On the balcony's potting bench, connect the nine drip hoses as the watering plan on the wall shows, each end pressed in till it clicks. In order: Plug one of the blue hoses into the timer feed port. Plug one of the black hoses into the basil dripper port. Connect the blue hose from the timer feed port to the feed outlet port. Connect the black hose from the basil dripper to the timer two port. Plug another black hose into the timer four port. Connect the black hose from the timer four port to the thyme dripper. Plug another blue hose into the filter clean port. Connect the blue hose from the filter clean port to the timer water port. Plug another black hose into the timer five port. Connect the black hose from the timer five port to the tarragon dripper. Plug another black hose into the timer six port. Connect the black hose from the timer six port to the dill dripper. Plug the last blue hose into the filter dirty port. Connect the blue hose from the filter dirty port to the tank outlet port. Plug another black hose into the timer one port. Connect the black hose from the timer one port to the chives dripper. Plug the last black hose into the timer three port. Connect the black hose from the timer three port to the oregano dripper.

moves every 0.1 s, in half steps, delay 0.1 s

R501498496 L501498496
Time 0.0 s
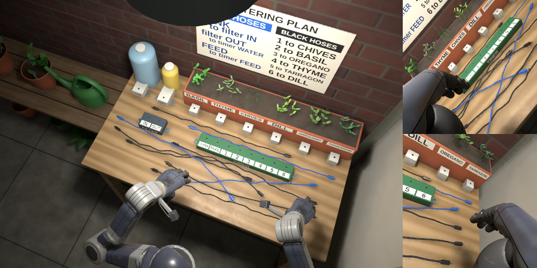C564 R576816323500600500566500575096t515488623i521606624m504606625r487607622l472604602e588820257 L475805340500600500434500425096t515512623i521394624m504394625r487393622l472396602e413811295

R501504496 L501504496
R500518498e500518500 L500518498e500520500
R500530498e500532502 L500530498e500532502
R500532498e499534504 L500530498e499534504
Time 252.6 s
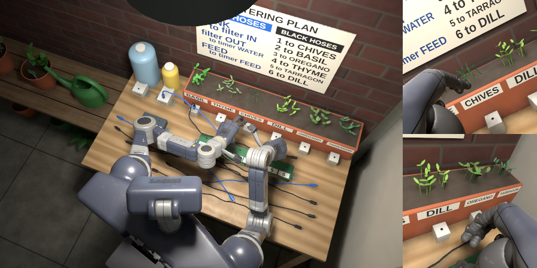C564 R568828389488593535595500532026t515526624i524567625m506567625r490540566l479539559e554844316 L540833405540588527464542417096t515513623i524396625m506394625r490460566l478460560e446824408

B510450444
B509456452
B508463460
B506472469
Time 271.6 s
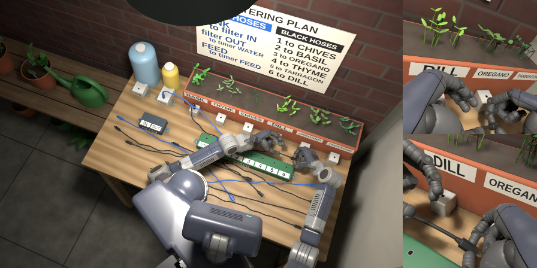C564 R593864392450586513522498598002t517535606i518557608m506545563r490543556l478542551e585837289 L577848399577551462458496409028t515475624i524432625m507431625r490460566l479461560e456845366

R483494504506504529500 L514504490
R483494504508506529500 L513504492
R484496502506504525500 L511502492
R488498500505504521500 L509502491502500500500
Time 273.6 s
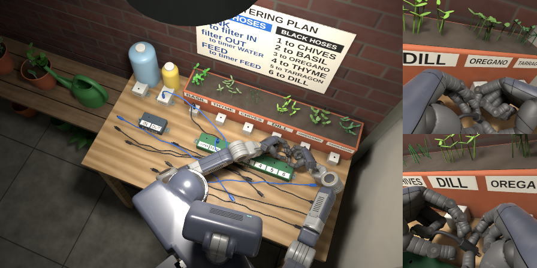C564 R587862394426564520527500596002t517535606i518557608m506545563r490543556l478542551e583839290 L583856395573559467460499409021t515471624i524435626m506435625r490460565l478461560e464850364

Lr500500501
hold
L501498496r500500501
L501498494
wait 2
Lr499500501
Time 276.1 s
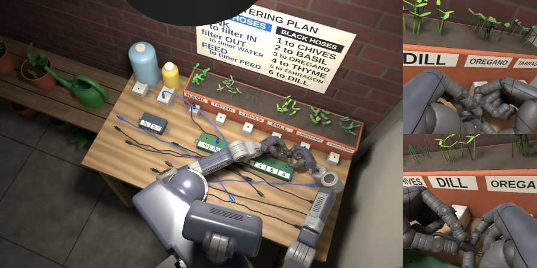C564 R587862394426564521527500596002t517534606i519556607m506545562r490543556l478542551e583839290 L584855395573559467460499408000t515463624i524448626m506449625r491460562l479460556e464850364

hold
Lr499499498l500499498
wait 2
Ri501494497 Lr500498499
Rt501503499i500497499
Rt500499500i500501500
Rt500498500i500502500
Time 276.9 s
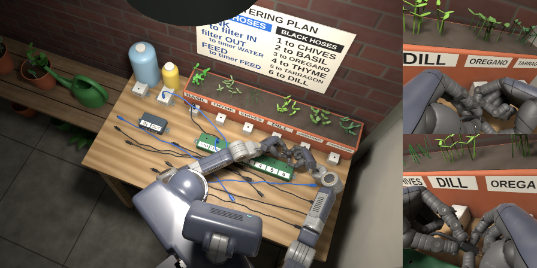C564 R587862394426564520527500596002t517534606i519556607m506545562r490543556l478542551e583839290 L583855395573559467460499408000t515463624i524448626m506449625r490458558l478459553e464850364

Rt500497500i500503499
Rt500496500i499503500
Rt500492501i499509500m500499503r500498502l500499502
Rt499484501i498515501m500498507r500499503
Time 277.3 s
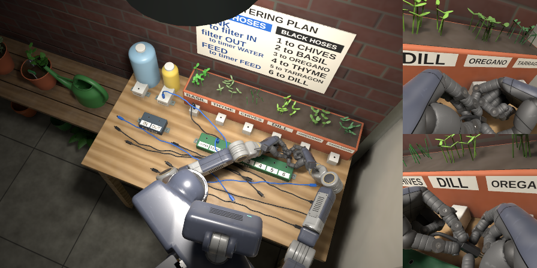C564 R587862394426564520527500596007t516531606i518560607m506545562r490543556l478542551e583839290 L584855395573559467460499409000t515463624i524448626m506450625r490458558l478459553e464850364

Rt499487501m500498507r500498507l501498505 Lt500494499i499504499m500501500r500500501
Rt500494499m500499507r500500505l500499504 Lr500501501l500500501
Rm500500505r500499503l500500503 Lr500501502
Rt501502500i500501500r500500502l500500502
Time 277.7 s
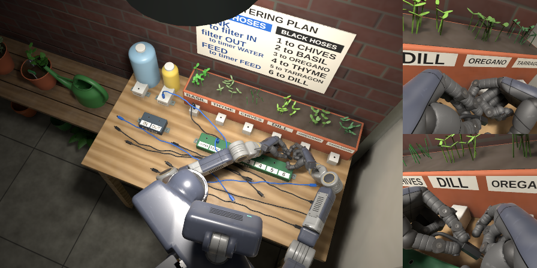C564 R587862394426565520527500596027t516517607i516574608m506543570r490541562l478540556e583839290 L584855395573559467460499409000t515462624i525448626m507450625r490458559l478459553e464850364

Rt500501500r500500502
R513492492m500500501r500500502 L500498498
R532482487r500500502l501500501 L500496498
R540464480 L498492498
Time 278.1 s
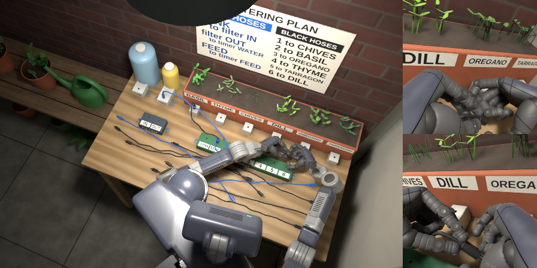C564 R588861394426565520527500596026t516518607i516575608m506543574r490541564l478540558e583838290 L584855395573559467460499409000t515462624i525448626m507450625r490459560l478459554e464850364

R534444475500500498500r500499501 L498490498502498502500
R518428474501500496500l500499501 L494480501503498509500
R502420472499500496500 L490462502505496517500e513478547
R493420467497502493500 L485446506508494526500e522462570
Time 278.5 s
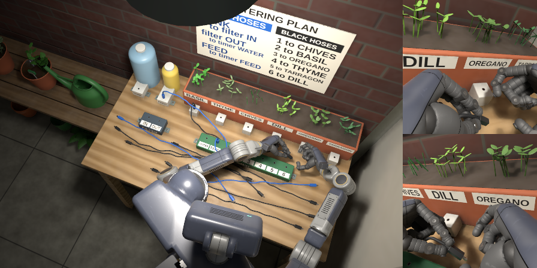C564 R595850390427565521527500596026t516518606i516575608m506543574r490540566l479540559e587836289 L583853395572562468460498408000t514462624i525448626m507450625r490459560l478459554e465849366

R490424458497502493500 L482434509512492530500e533448586
R488434448497500491500 L482428509513492532500t501494498i498505498e542434593
R486448433498502490500 L484428510513492532500t502494498m499502499e551422593
R483462423496502487500 L484430510511490534500t502493498r500500499e556414585
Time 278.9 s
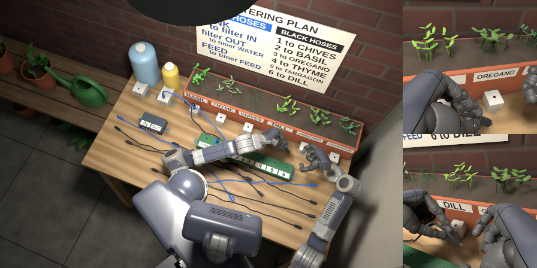C564 R593834381432570520529500596026t516518606i516575608m506543574r490540566l478539559e589837285 L579840398558578477466497406000t514461624i524449626m507450625r490459560l478459554e471838383

R480478416494502487500 L483430507511490534500l501500499e560408572
R480490416496502487500 L482428509513492534500e560406560
R480496416496502487500 L482430509513492534500e560406548
R483498427496500487500 L485440508510492530500e549410534
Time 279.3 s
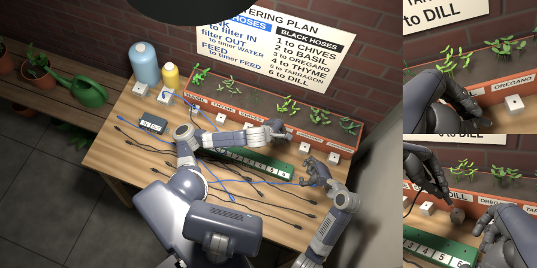C564 R590829363440577520532500595026t516518606i516575608m506543574r490540566l478539559e587843277 L575825401538592488474498404000t513461624i524448626m506451624r490459559l479459553e483818399

R486498443496500489500 L489452506509494524500r500499499e531416525
R491500466 L491470503506496515500t502496499i499504499e514440516
R496500487 L496488499m501500500r500500501l500500501
L498498500
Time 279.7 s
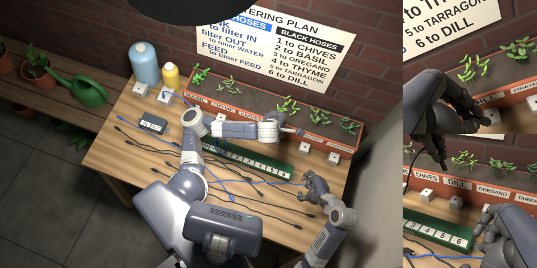C564 R588829351446582519533500594026t516518606i516575608m506543574r490540566l478539559e585847272 L571815403521598496479500402000t513461624i524448626m506451624r490458558l479459553e491800405

hold
hold
hold
B499500500
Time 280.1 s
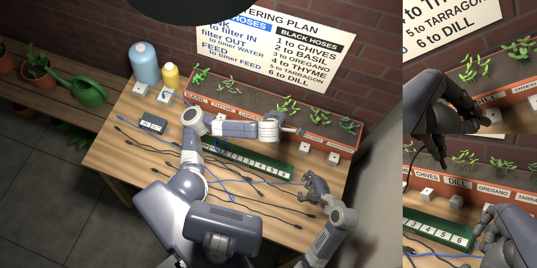C564 R588829351446582519533500595026t516518606i516575608m506543574r490540566l478539559e585847272 L571815403521598495479500402000t514461624i524448626m507451625r490458560l478459554e490800405

B491499500
B477497501
B462495501
B451494501
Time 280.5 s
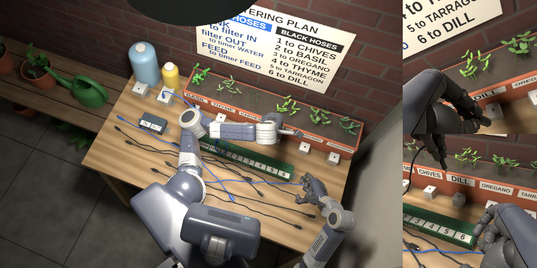C564 R582830346445582518532501595026t516518606i516575608m506543574r490540566l478539559e579847265 L566816398520598495479499402000t514461624i524448626m507451625r490458560l478459554e483800399

B445493502
B444493502
B448493501
B457495501
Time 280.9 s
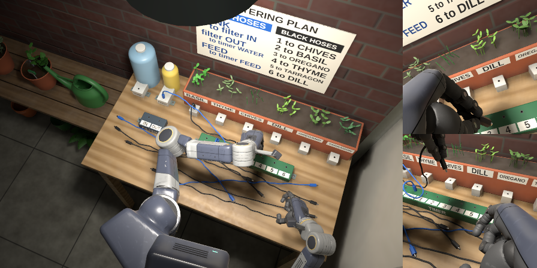C564 R564829329446582518532500595026t516518606i516575608m506543574r490540566l478539559e565847253 L548814381521598496479500402000t514461624i524448626m507450625r490458560l478459554e469800386

B469496501
B484498500
hold
hold
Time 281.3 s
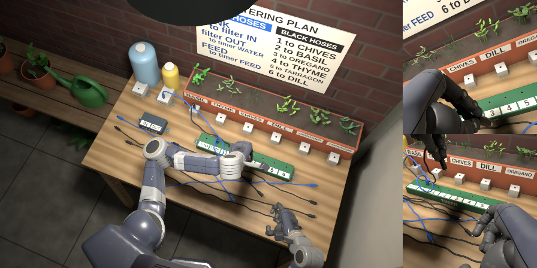C564 R556829321446582519532500595026t516518606i516575608m506543574r490540566l478539559e555847242 L540815373521598496479500402000t514461624i524449626m507450625r490458560l478459554e459800375

hold
hold
hold
hold
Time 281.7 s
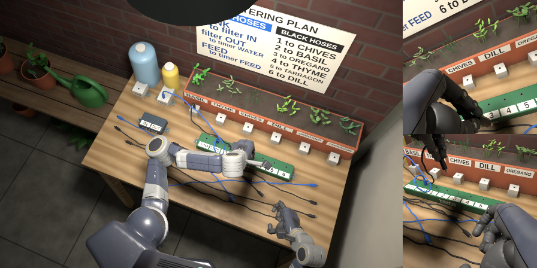C564 R558829322446582518532500595026t516518606i516575608m506543574r490540566l478539559e556847243 L541815374521598495479500402000t514461624i524449626m507450625r490458560l478459554e460801376

hold
hold
hold
hold
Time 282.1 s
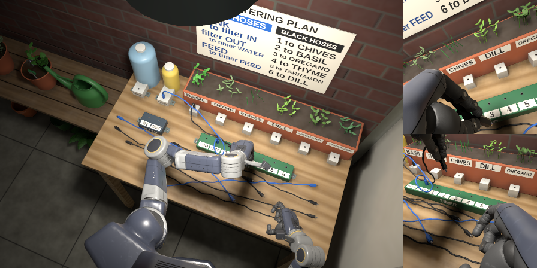C564 R557829322446582518532500595026t516518606i516575608m506543574r490540566l478539559e555847243 L541815374521598495479500402000t514461624i524449626m507450625r490458560l478459554e459800375

hold
R492502499501506494500 L506496525e489476504
R488506502503512490500 L515494559500498502500e485466508
R483508507504516486500 L520494580500496502500e493476505
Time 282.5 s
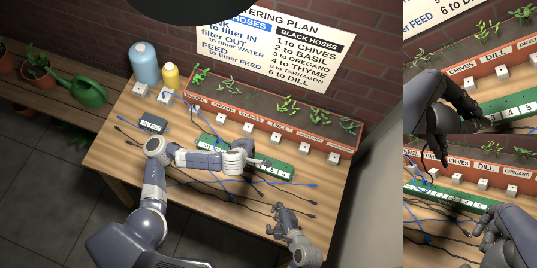C564 R556829322449583520535499594026t516518606i516575608m506543574r490540566l478539559e555847242 L542815378520598496480500402000t514461624i524448626m507450625r490458560l478459554e458798376

R478510509504520484500 L525494589t502494498i499505498m499502499e508486501
R476510509505520483500 L526492593502498502500t502493498e516488500
R479510507505520483500 L524492595502496502500r500500499l500500499
R479510507505522483500 L524498593500496500500
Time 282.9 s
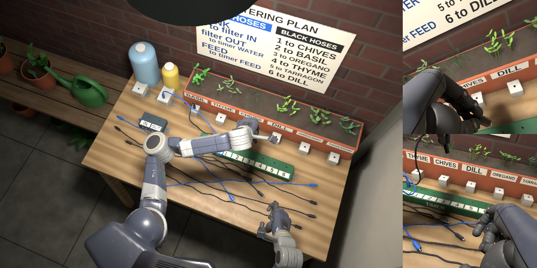C564 R552832325463588530547490588026t516518606i516575608m506543574r490540566l478539559e549851240 L547814399518598495482499402000t514461624i525449626m506451624r490458560l478459554e459794376

R479510507505522483500 L521508590500494502500
R476510509505520483500 L505532572501492504500
R476512509505520483500 L489558545501490506500
R477512507505520483500 L473572504501488506500
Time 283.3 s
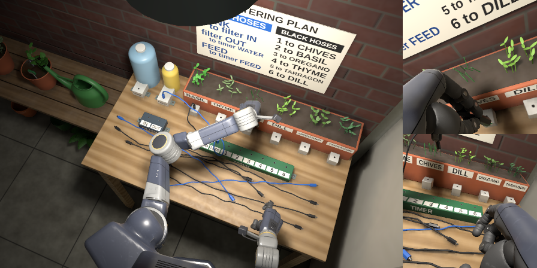C564 R548835327480590538559480578026t516518606i516575608m506543574r490540566l478539559e543854238 L549819417516599495487497401000t514460624i525449626m506451624r490458559l478459553e464793376

R479512507507520483500 L462576470501488506500t502495499
R479516507507522481500 L457574449501490506500t502496499i499503499m501500500
R479522507505522483500 L460570443499494506500r500500501l501500501e465540493
R478530509505520483500 L471566451499496504500
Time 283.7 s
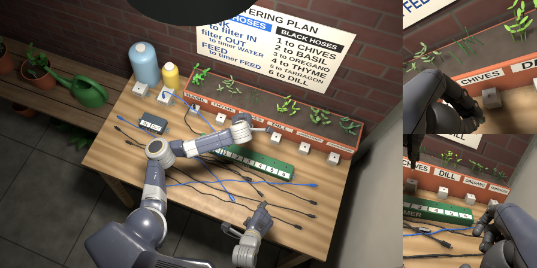C564 R544838330499590544567468567026t516518606i516575608m506543574r490540566l478539559e537857235 L541836410511599496495497400000t514458624i524450625m506452624r490458559l478459553e459803375

R480534509505520483500 L481562463i499503499
R485532506504516486500 L491554476
R490528502503510490500 L498542490
R496516499 L499524496
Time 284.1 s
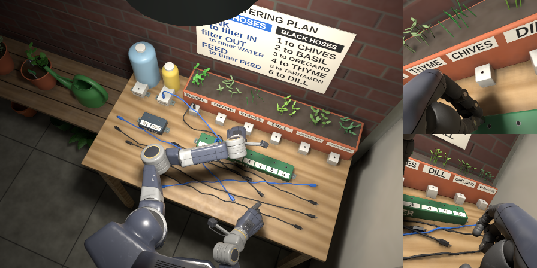C564 R541845332515588546571459557026t516518606i516575608m506543574r490540566l478539559e532858232 L537849404510599496496497400000t515458624i525450626m507452624r490458560l479459554e454812372

R498504498500502498500
hold
hold
hold
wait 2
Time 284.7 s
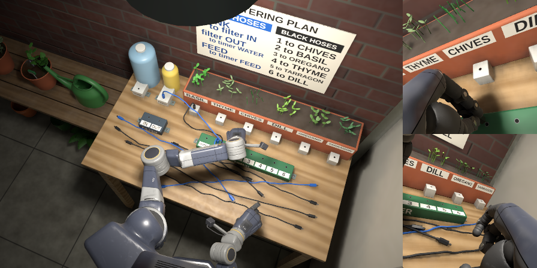C564 R541847332517587546572457555026t516518606i516575608m506543574r490540566l478539559e531859231 L537851404510599496496496400000t515458624i525450626m507452624r490458560l479459554e453813372

R501500496
hold
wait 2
L499508494
L497518491
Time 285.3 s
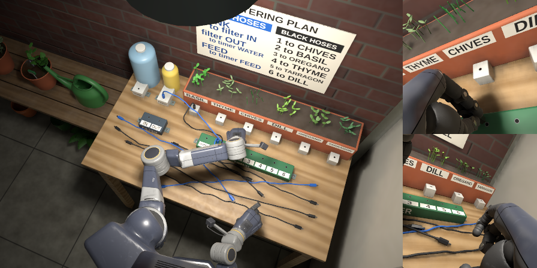C564 R541847332517587546572457555026t516518606i516575608m506543574r490540566l478539559e531859231 L537851404510599496496496400000t515458624i525450626m507452624r490458560l479459554e453813372

L495520491
L497516491r500500501l500500501
Lt500499499
R500500498 Lt500499500
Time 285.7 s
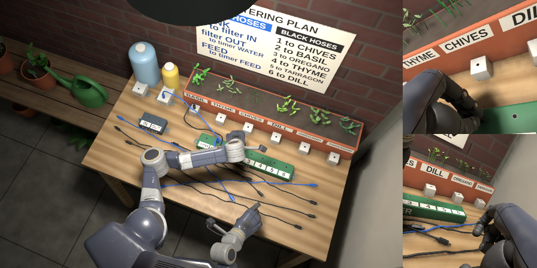C564 R541847332517587546571457555026t516518606i516575608m506543574r490540566l478539559e531859231 L537855403510599496496497400000t515458624i525450626m506452624r490459560l479459554e453816371

hold
Li499502499m500499501r500500501l500501501
L499506496
L501510496t501498499i499503499m500499501e498496502
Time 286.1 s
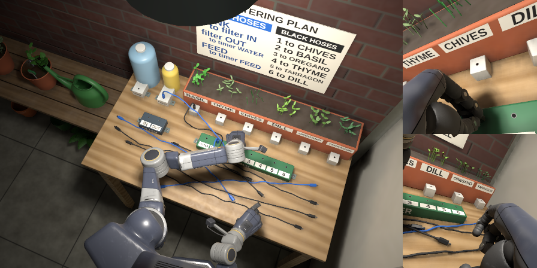C564 R541847332517587546572457555026t516518606i516575608m506543574r490540566l478539559e531859231 L537855402510599497496497400000t515459624i524450625m506452624r490459561l479460555e453816371

L500516498500500500500l501500500e498500500
L498522498m500499501
L496526497t500497499r499500500l500499499
L496530497
